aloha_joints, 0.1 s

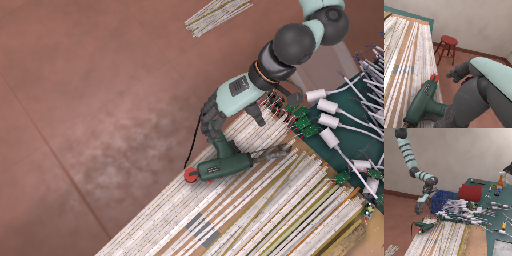R joints -30 27 70 71 -50 19, 581 119 129, 28 15 -95, 56 -83 3, 96, tips 15 -12 123, 26 105 124, 5 106 125, -16 106 122, -40 102 103. Torso joints 353. Base. Camera 886 139 1139, -26 -10 -96, -33 94 -1
[-0.525, 0.465, 1.215, 1.240, -0.873, 0.328, 1.00, 0.015, -0.012, 0.123, 0.026, 0.105, 0.124, 0.005, 0.106, 0.125, -0.016, 0.106, 0.122, -0.040, 0.102, 0.103, 0.353, 0.000, 0.000, 0.000]

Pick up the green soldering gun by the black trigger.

[-0.525, 0.467, 1.226, 1.252, -0.878, 0.310, 1.00, 0.015, -0.012, 0.123, 0.026, 0.105, 0.124, 0.005, 0.106, 0.125, -0.016, 0.106, 0.122, -0.040, 0.102, 0.103, 0.330, 0.000, 0.000, 0.000]
